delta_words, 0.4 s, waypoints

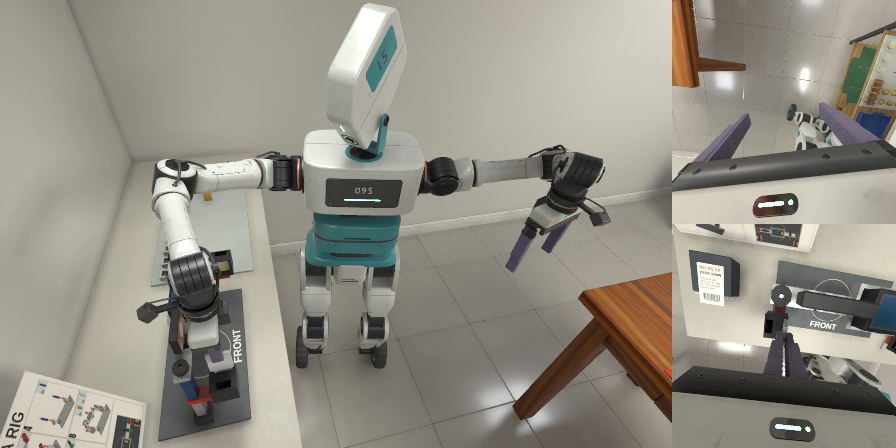R -222 718 377, -2 100 0, -26 0 97, 5. L 518 640 614, 0 100 0, -87 0 -50, 128. Base. Camera 989, 3 67 74, 100 -4 0

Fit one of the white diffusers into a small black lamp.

R down 11 tipaway 0 close 5 L right 0 B500500500
